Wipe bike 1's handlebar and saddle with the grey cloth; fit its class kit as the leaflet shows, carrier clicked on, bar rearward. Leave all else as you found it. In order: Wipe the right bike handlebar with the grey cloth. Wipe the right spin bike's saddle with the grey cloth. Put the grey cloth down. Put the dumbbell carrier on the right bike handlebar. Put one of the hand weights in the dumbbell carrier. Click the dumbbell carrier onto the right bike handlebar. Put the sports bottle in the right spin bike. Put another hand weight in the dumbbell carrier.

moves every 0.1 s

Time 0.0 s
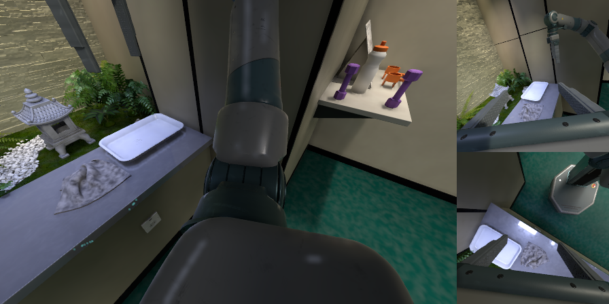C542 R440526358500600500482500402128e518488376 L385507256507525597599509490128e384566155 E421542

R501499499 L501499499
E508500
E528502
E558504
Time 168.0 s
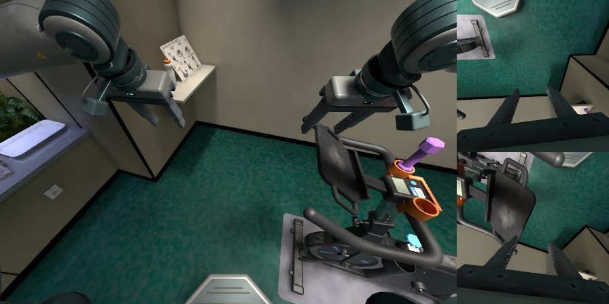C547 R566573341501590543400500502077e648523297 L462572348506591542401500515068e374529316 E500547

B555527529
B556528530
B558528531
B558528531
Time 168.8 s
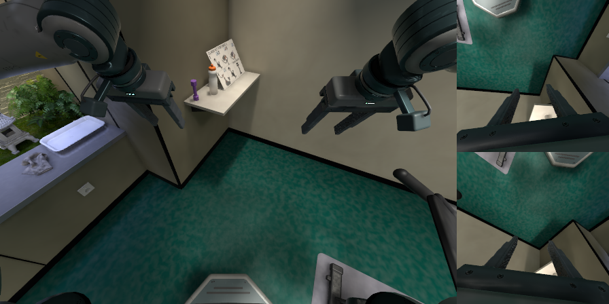C547 R566573340501591542400500502077e648523296 L462572347507591542401500515068e375529315 E500547

B549524526
B546523524
B543521522
B538518521
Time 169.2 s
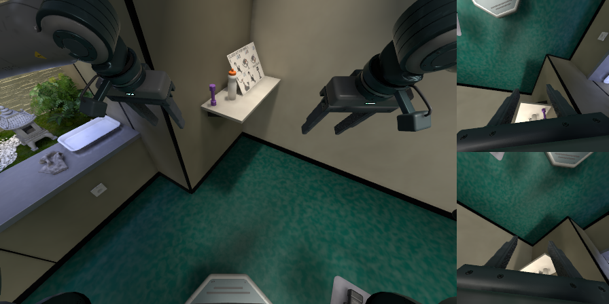C547 R566572340501591542400500502077e648523296 L462572347507591542401500515068e375529315 E500547

B533515518
B528513515
B523511512
B517508509
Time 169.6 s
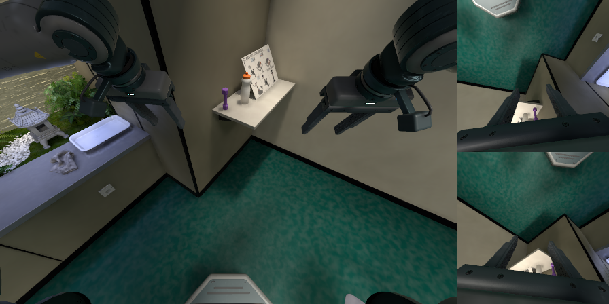C547 R566573340501591542400500502077e648523296 L462572347507591542401500515068e375529314 E500547

B511505506
B506502503
B503499502
B506494504
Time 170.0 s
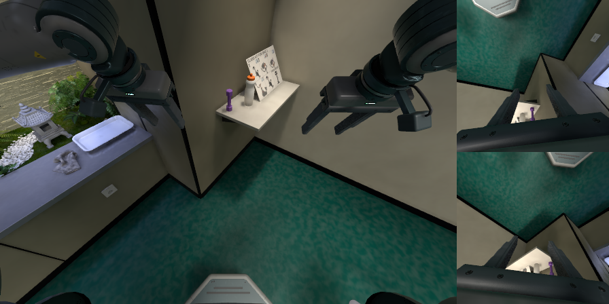C547 R567572340501591542400500502077e649523296 L462572347507591542401500515068e375529315 E500547

B511487507
B517481511
B522476514
B527471518
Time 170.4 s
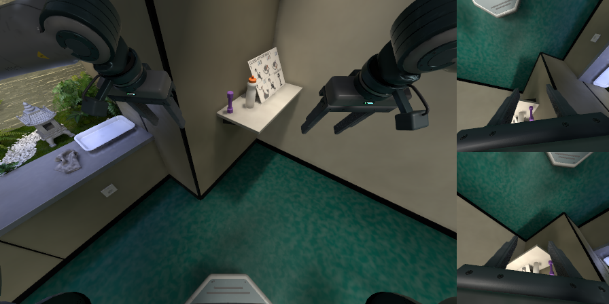C547 R567572341501591543400500502077e649523298 L462572348507591542401500515068e375530316 E500547

B531466521
B535462523
B539458525
B542455528
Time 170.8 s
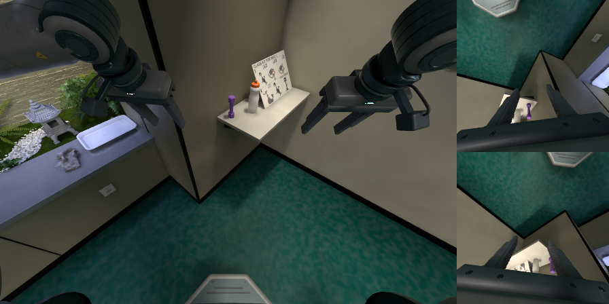C547 R566572341501590543400500502077e648523298 L462572348507590542401500515068e375530316 E500547

B544452529
B546451530
B548450531
B548449532
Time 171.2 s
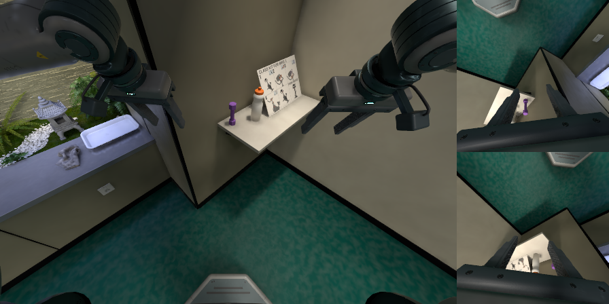C547 R566573341501591542400500502077e648523297 L462572348507591542401500515068e375529315 E500547

B548449532
B547450531
B546451530
B544453529
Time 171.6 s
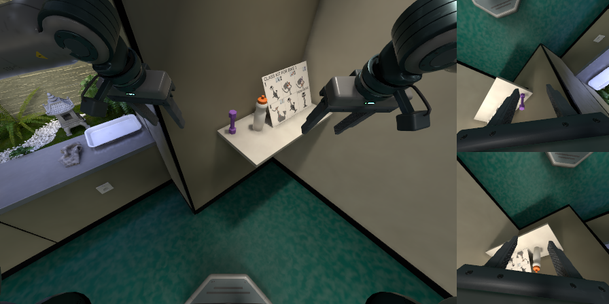C547 R566573340501591542400500502077e648523297 L462572348507591542401500515068e375529315 E500547

B541456527
B537459525
B534463522
B530468520
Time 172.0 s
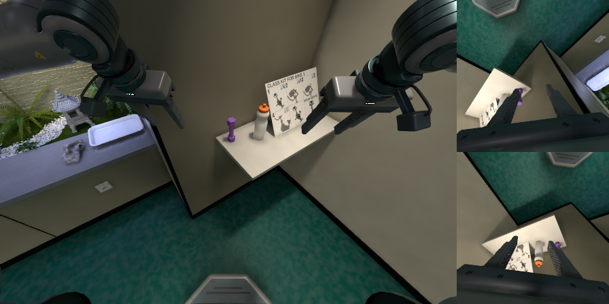C547 R566573340501591542400500502077e647523296 L462572347507591542401500515068e374529315 E500547

B525473517
L497499498500500500500 B520478514
B515483510
L498499498 B510489506
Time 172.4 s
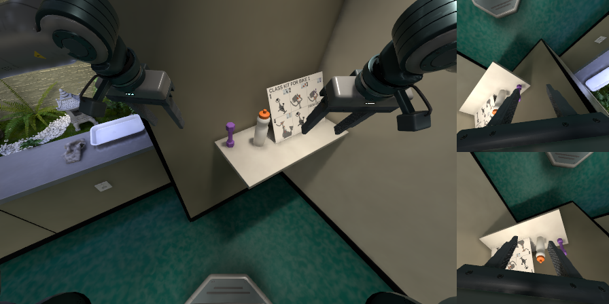C547 R566573340501591542400500502077e647523296 L462572347506591542401500515068e374529314 E500547

hold
hold
hold
hold
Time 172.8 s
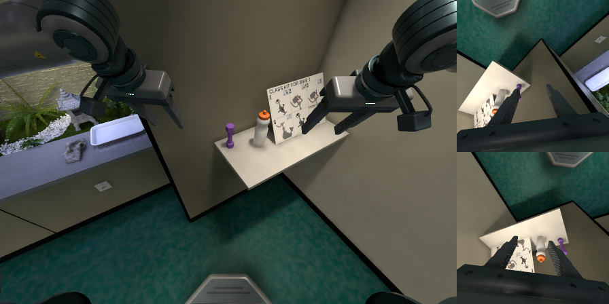C547 R566572340501590543400500502077e648523297 L462572347506591542401500515068e375529315 E500547

hold
hold
hold
hold
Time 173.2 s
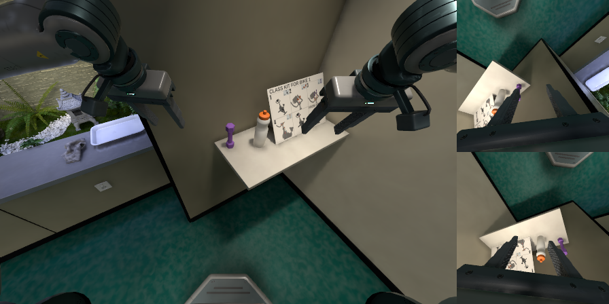C547 R566573340501591542400500502077e648523297 L462573348506591542401500515068e375529315 E500547

hold
hold
hold
hold
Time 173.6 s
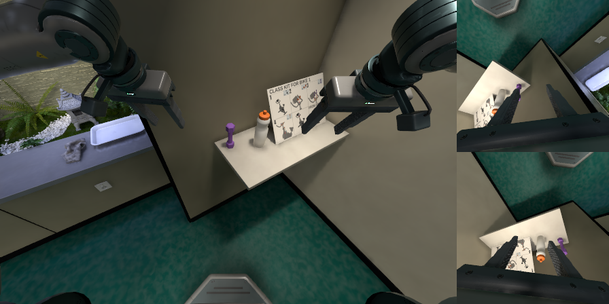C547 R566572340501590543400500502077e648523297 L462572348506591542401500515068e375529315 E500547

R495510519501499500503
R489520539501498500505
R485528554501497500500
R484530560502497500500
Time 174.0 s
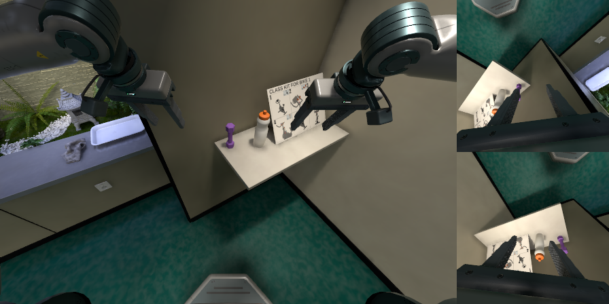C547 R563579353500590543400500500082e645527302 L462572348506591542401500515068e375529315 E500547

R483531561502497500500e480518529
R484530561503497500505
R484530560503497500500
R484531560503497500500
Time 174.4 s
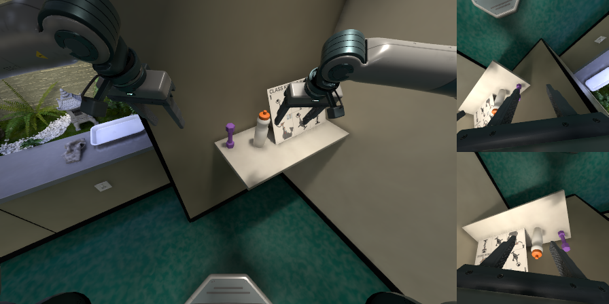C547 R558588371499590544400500497087e638533312 L462572347506591542401500515068e375529315 E500547

R484531561503497500500
R484531562503497500505e473520527
R484530562503497500500e470519527
R483530562503497500500e469519526
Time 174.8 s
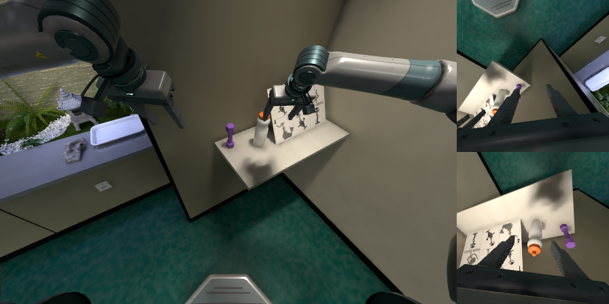C547 R552600394497589545400500493092e630539320 L462572347506591542401500515068e375529315 E500547

R483530561503497501500e468521525
R484528558503497501500e467521524
R490520541
R494510522502499500503
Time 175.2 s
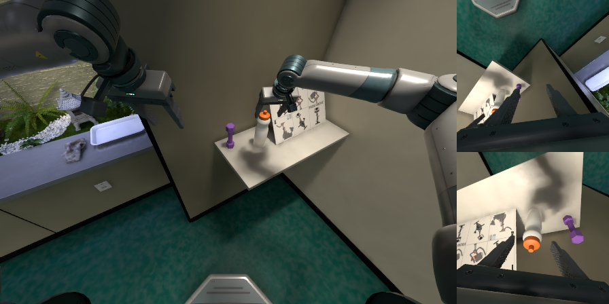C547 R548609411495588546400500490092e620546328 L462573347506591542401500515068e375529315 E500547

R498502507502500500500
hold
hold
hold
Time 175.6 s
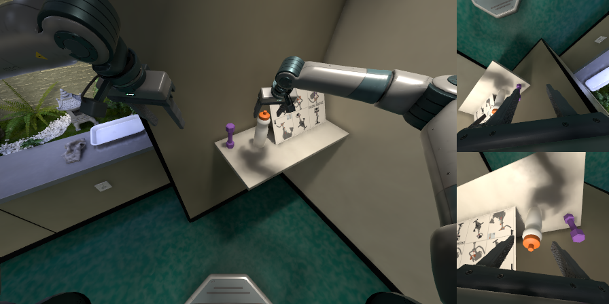C547 R547610412496588548400500490095e618547329 L462573347506591542401500515068e375529315 E500547

hold
hold
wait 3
R501499499
R502499499
